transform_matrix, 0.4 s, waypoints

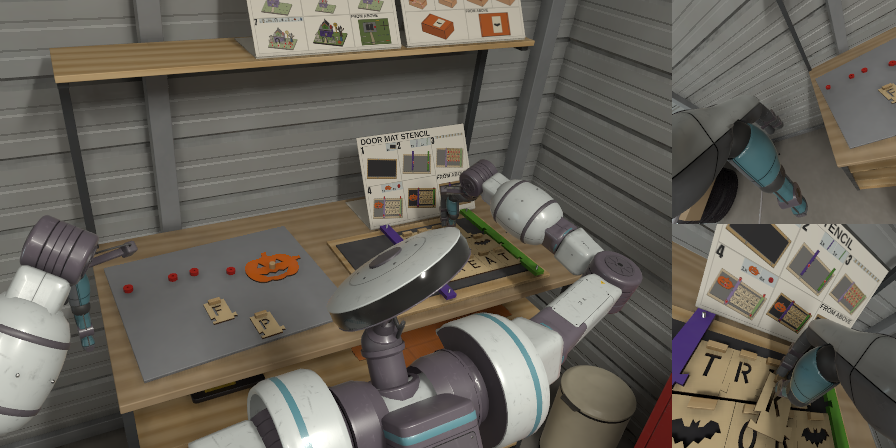R 785 -620 66, -2 -1 -100, 95 -31 -1, 6, tips 21 44 153, 28 70 154, 6 71 154. L 455 476 303, 0 1 -100, -97 -26 0, 119, tips 21 14 152, 30 -130 154, 6 -130 154. Base. Camera -449 439 1021, 75 -40 -53, -44 -90 6
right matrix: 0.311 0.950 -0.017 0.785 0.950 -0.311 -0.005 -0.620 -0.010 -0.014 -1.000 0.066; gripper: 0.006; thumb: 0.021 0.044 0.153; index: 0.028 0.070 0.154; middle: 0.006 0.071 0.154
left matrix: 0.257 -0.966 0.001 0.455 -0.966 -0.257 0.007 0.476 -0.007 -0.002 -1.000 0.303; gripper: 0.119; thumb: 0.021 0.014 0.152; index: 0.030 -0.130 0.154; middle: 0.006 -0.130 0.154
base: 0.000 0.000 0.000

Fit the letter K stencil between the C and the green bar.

right matrix: 0.061 0.998 -0.005 0.821 0.998 -0.061 -0.001 -0.709 -0.002 -0.005 -1.000 0.066; gripper: 0.000; thumb: 0.024 0.068 0.144; index: 0.029 0.054 0.148; middle: 0.006 0.063 0.150
left matrix: 0.258 -0.966 0.000 0.455 -0.966 -0.258 0.008 0.476 -0.008 -0.002 -1.000 0.303
